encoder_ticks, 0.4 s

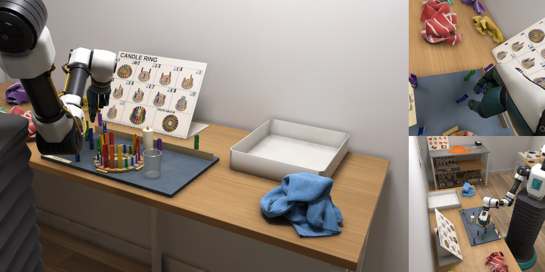R joints 25 2 97 17 -89 -10, 542 -193 131, -6 10 -99, 96 29 -3, 9, tips 15 30 124, 15 64 125, 6 44 74, -10 40 65, -21 39 59. Torso joints 461. Base. Camera -810 -501 586, 93 -4 -36, -3 -100 3
2328,2075,3156,2240,1038,1933,9,15,30,124,15,64,125,6,44,74,-10,40,65,-21,39,59,461,0,0,2048

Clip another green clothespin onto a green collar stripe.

2382,1972,3010,1970,1157,2306,10,15,29,124,15,65,125,6,44,74,-10,40,66,-21,39,59,461,0,0,2048
